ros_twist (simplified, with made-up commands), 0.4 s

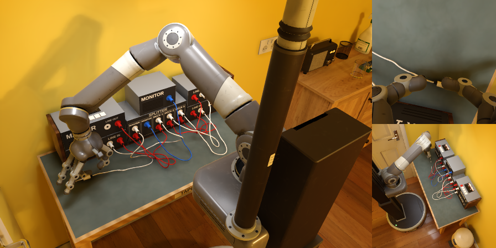R 502 357 76, -7 -9 -99, -14 99 -8, 24, tips 0 -24 158, 30 125 157, 0 23 160, -30 124 157. Camera -363 570 996, 63 -45 -63, -55 -83 4

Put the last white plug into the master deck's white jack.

twist: {linear: {x: 0.097, y: 0.025, z: -0.012}, angular: {x: 0.29, y: 0.01, z: 1.45}}
gripper: {position: 0.024}
thumb: {thumb_x: 0.000, thumb_y: 0.000, thumb_z: 0.000}
index: {index_x: 0.000, index_y: 0.000, index_z: 0.000}
middle: {middle_x: 0.000, middle_y: 0.000, middle_z: 0.000}
ring: {ring_x: 0.000, ring_y: 0.000, ring_z: 0.000}
